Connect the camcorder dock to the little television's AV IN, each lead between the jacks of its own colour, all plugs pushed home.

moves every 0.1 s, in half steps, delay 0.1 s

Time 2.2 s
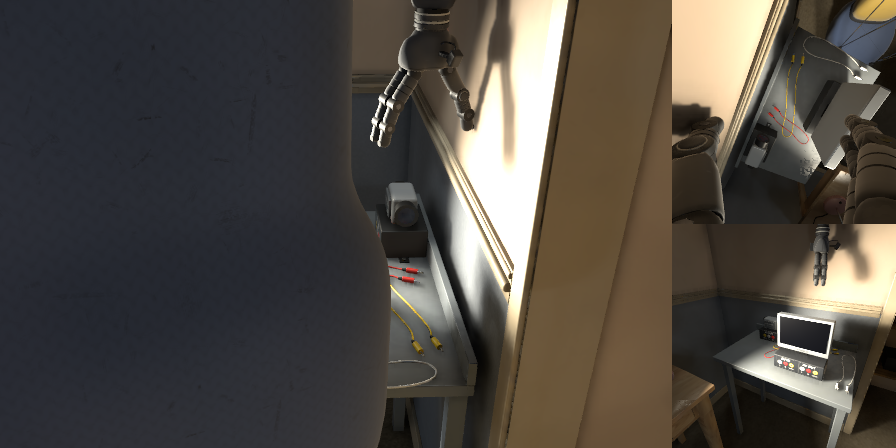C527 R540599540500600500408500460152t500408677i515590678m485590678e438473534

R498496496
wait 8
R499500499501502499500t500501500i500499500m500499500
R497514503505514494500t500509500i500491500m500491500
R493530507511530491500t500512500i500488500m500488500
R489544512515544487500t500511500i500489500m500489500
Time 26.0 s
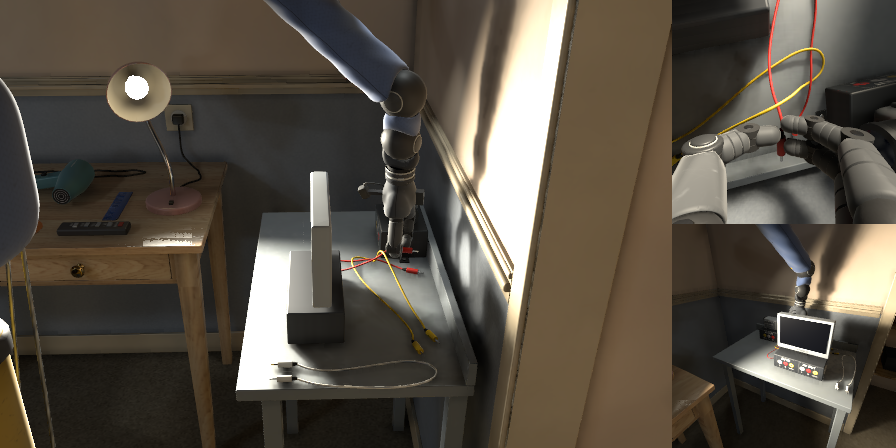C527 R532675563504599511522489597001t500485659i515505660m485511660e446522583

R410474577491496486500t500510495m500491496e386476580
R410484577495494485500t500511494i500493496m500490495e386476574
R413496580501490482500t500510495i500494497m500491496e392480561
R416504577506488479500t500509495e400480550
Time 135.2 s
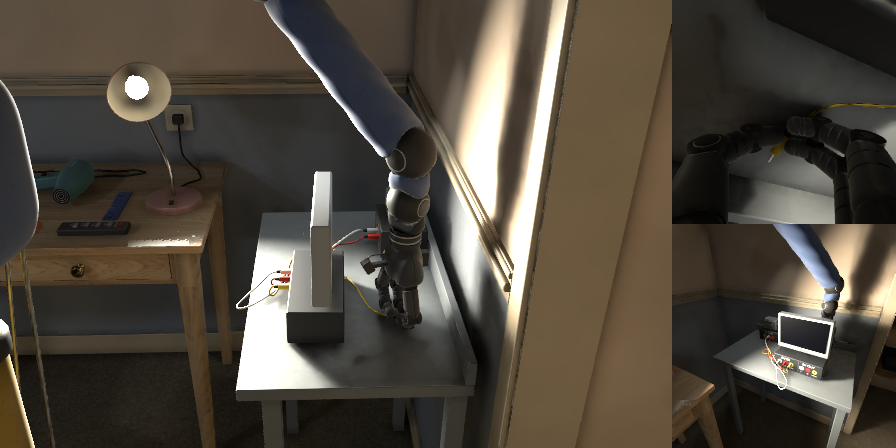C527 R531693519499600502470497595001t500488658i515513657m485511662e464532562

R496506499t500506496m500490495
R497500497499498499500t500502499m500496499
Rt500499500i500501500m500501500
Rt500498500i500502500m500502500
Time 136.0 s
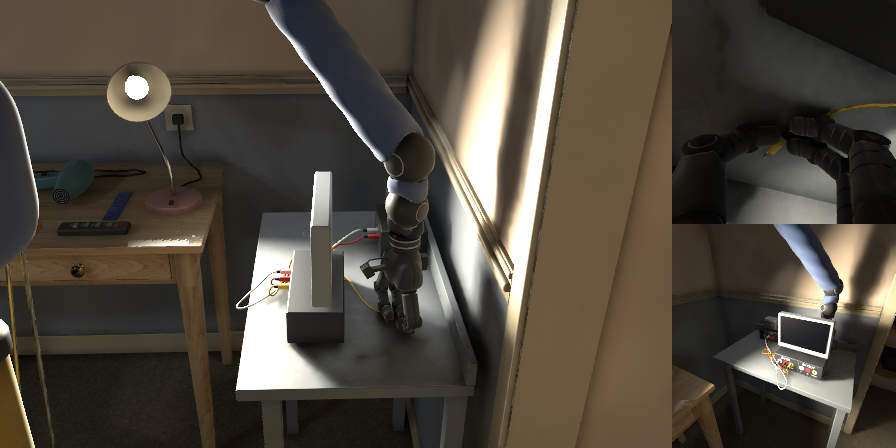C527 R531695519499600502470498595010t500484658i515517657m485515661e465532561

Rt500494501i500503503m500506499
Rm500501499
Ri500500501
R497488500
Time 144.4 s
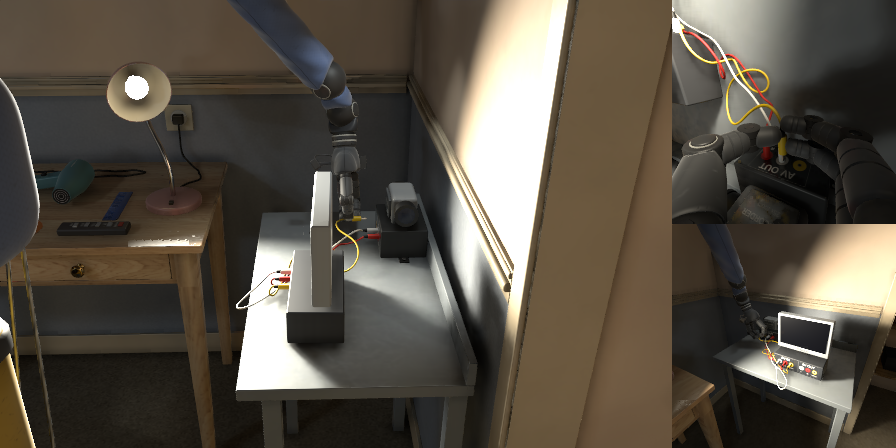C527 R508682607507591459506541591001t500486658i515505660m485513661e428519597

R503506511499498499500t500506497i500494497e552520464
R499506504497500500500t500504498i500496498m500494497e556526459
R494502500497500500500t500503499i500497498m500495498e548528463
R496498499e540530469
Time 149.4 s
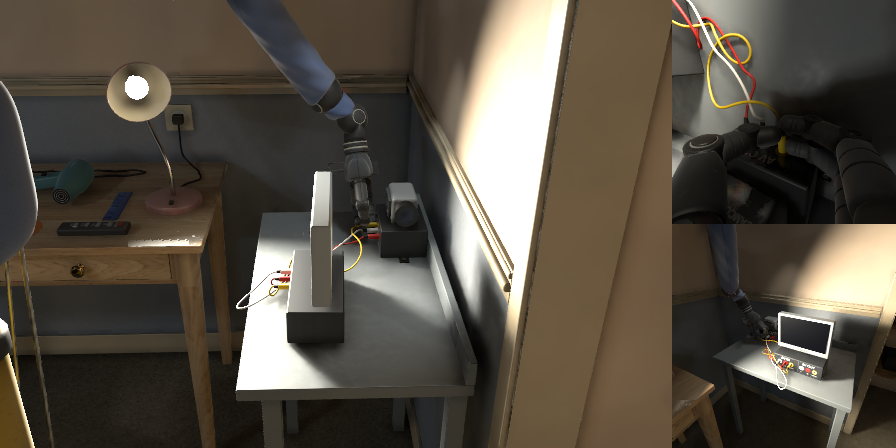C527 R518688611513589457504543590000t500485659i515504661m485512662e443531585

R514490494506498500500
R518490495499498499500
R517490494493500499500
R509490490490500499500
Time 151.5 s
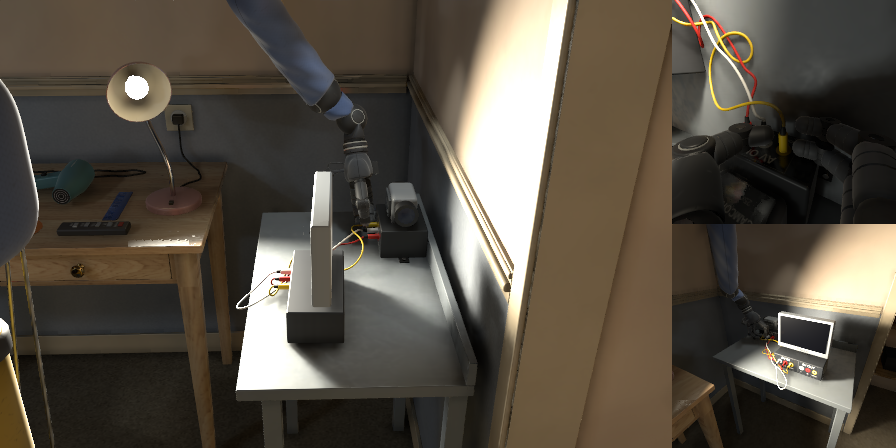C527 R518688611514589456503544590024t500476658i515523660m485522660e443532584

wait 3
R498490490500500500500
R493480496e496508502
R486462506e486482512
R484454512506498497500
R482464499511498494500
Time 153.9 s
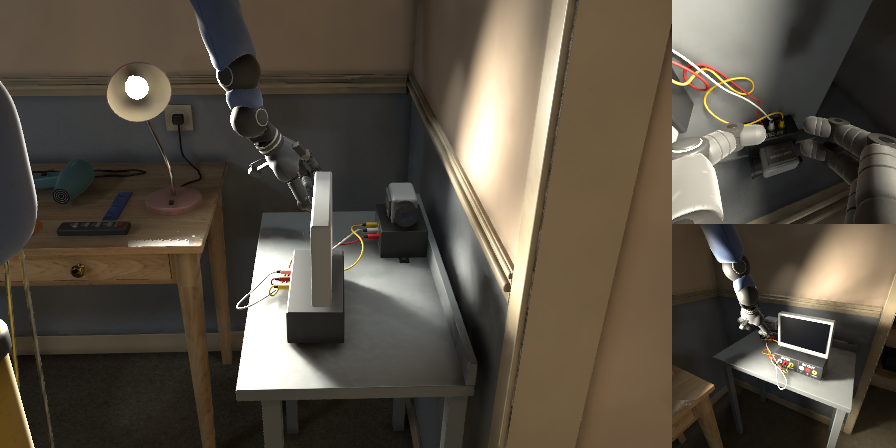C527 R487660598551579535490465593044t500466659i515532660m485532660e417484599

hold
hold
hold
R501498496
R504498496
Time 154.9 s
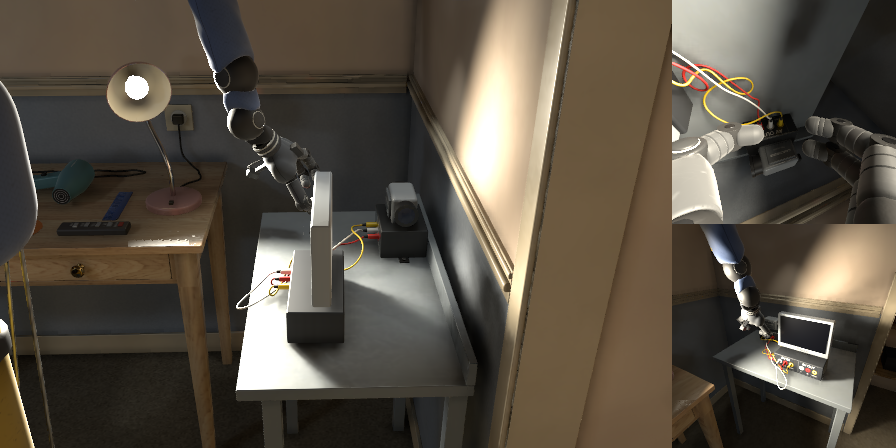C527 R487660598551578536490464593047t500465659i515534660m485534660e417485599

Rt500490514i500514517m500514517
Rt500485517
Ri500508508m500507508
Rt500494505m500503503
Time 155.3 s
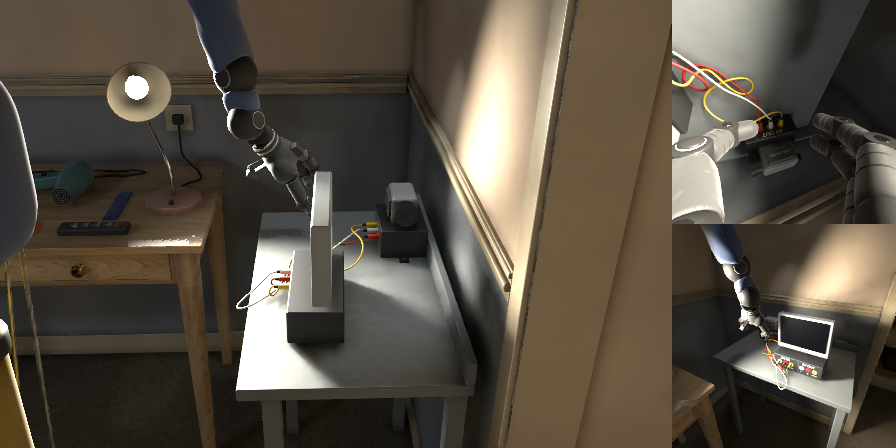C527 R487660598551578536490464593073t500452674i515548676m485548676e417485599

Ri500501501
hold
hold
hold
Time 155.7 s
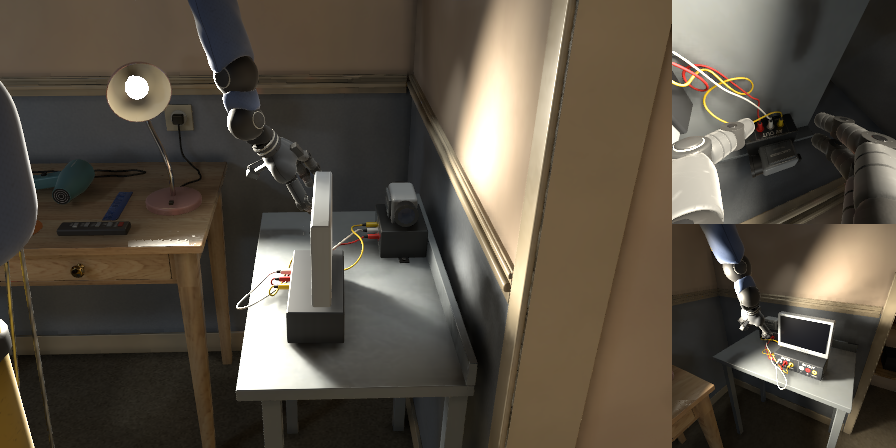C527 R487660598551578536490464593078t500449677i515550678m485550678e417485599

hold
hold
hold
hold
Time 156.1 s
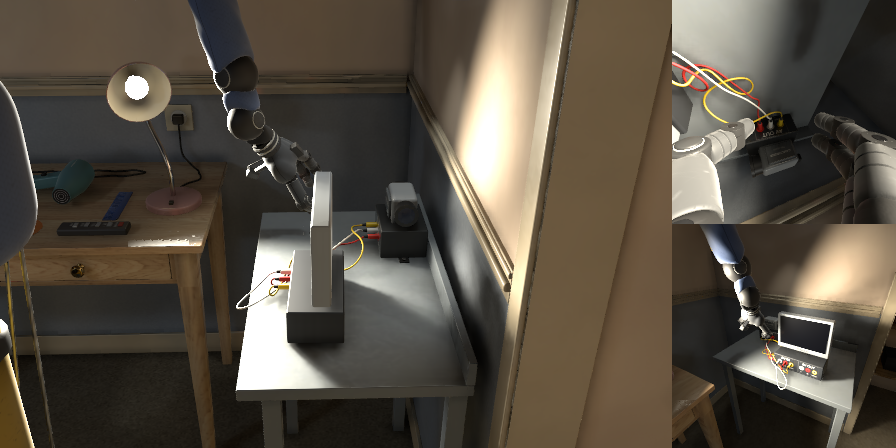C527 R487660598551578536490464593078t500449677i515550678m485550678e417485599

hold
hold
hold
hold
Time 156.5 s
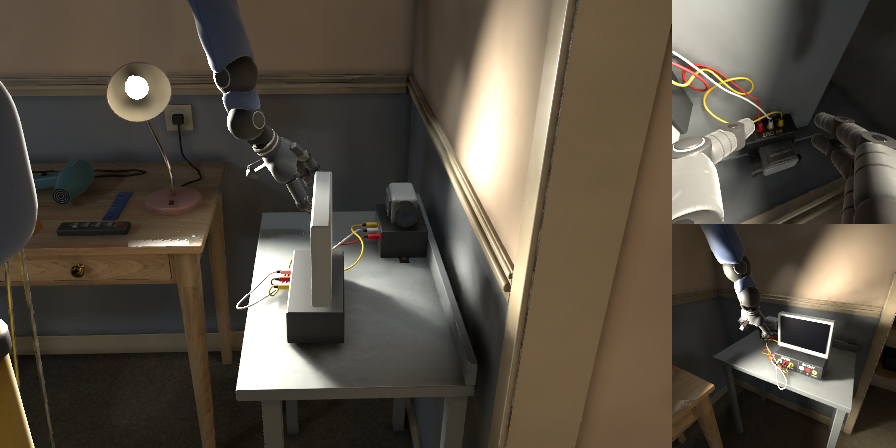C527 R487660598551578536490464593078t500449677i515550678m485550678e417485599

done
